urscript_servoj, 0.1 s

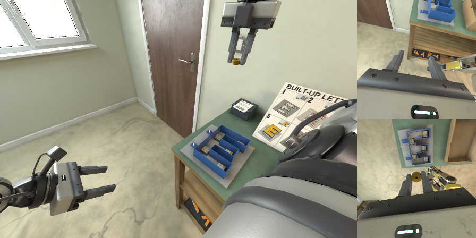R joints 14 128 1 100 -51 98 87, 309 -433 423, 0 0 -100, -98 -19 0, 24. L joints 53 40 -69 109 -91 51 -35, 394 -10 139, 1 -77 -64, -100 0 0, 64. Torso joints 463. Base. Head -39 39. Camera 106 -54 527, 60 -49 -63, -63 -77 0
servoj([0.2359, 2.2304, 0.0130, 1.7396, -0.8852, 1.7127, 1.5229]) # right
rq_move(199) # right
servoj([0.9242, 0.6936, -1.2005, 1.9069, -1.5946, 0.8916, -0.6146]) # left
rq_move(106) # left
set_torso([0.463])
set_base([0.000, 0.000, 0.0000])
set_head([-0.6844, 0.6829])

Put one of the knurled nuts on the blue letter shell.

servoj([0.2822, 2.2047, -0.0265, 1.7702, -0.9101, 1.7125, 1.5092]) # right
rq_move(255) # right
servoj([0.9247, 0.6929, -1.2010, 1.9077, -1.5961, 0.8917, -0.6126]) # left
set_base([0.000, 0.000, 0.0001])
